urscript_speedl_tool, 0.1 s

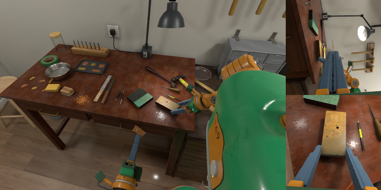R 154 618 491, -52 76 39, 61 1 79, 52. L -30 529 280, 22 1 97, 1 -100 1, 0. Camera 644, -2 73 69, 100 2 0

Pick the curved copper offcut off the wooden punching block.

speedl(in_tool([-0.018, -0.003, 0.014, 0.00, 0.00, 0.00]), a=5) # right
rq_move(122) # right
speedl(in_tool([0.000, 0.000, 0.000, 0.00, 0.00, 0.00]), a=5) # left
rq_move(254) # left
